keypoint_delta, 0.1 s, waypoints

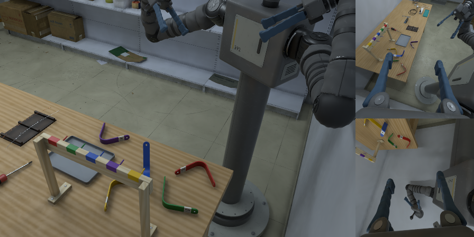R 8 456 1156, 45 58 -67, 61 35 71, 124. L 277 329 872, -79 59 17, 27 9 96, 124. Camera 872, 3 61 79, 100 -4 0

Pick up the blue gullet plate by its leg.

R490520480526515531474485469 L490505495489497462511503538
